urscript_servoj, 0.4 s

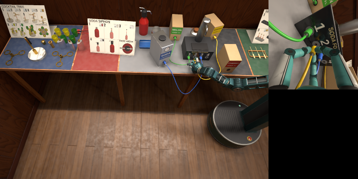R joints 11 46 71 -33 -77 110, 633 -308 909, -6 -95 -32, -81 -14 57, 12, tips 0 -15 150, 12 7 150, -13 7 150. Torso joints 509. Base. Camera 1125 659 2069, 3 -49 -87, -100 -4 -1
servoj([0.1935, 0.8101, 1.2438, -0.5744, -1.3359, 1.9268])
rq_move(234)
set_thumb([0.000, -0.015, 0.150])
set_index([0.012, 0.007, 0.150])
set_middle([-0.013, 0.007, 0.150])
set_torso([0.509])
set_base([0.000, 0.000, 0.0000])

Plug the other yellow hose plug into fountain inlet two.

servoj([0.2085, 0.8115, 1.2365, -0.5633, -1.3244, 1.9176])
rq_move(214)
set_thumb([-0.001, 0.014, 0.129])
set_index([-0.018, -0.012, 0.123])
set_middle([0.018, -0.017, 0.121])
